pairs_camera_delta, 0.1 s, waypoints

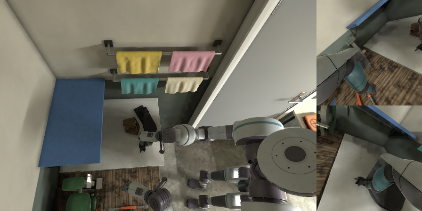R -98 262 1295, -22 53 82, -91 -41 2, 0, tips 20 44 154, 25 65 155, 6 64 154. L -124 484 1080, -14 46 87, 95 32 -2, 62, tips 21 -17 153, 30 -99 154, 6 -99 154. Base. Camera 2227, 8 -48 -87

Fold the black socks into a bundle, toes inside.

R: position x=+12 y=-38 z=-11 rotation rx=-2.6 ry=-2.3 rz=+1.0 thumb thumb_x=+5 thumb_y=+30 thumb_z=-12 index index_x=+4 index_y=-21 index_z=-9 middle middle_x=+1 middle_y=-8 middle_z=-4 | L: position x=+0 y=-1 z=+1 rotation rx=-0.7 ry=-0.1 rz=+0.4 grip=+1 thumb thumb_x=+0 thumb_y=+0 thumb_z=+0 index index_x=+0 index_y=+0 index_z=+0 middle middle_x=+0 middle_y=+0 middle_z=+0 | base forward=+0 left=+0 turn_left=+0.0
